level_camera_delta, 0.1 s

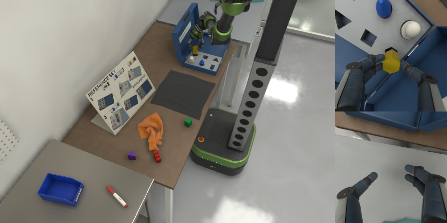R 399 1221 1919, -24 97 -5, -96 -23 16, 60, tips 0 -39 145, 12 38 146, -12 38 146. L 187 1272 1574, 2 100 0, -99 2 -12, 28, tips 0 23 144, 12 -21 146, -12 -22 146. Base. Camera 1363, -1 78 62, 100 1 0

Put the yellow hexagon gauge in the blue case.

R500500500500500500501t500500500i500500500m500500500 L500501500501500500485t500480493i500517493m500518494 B500500500
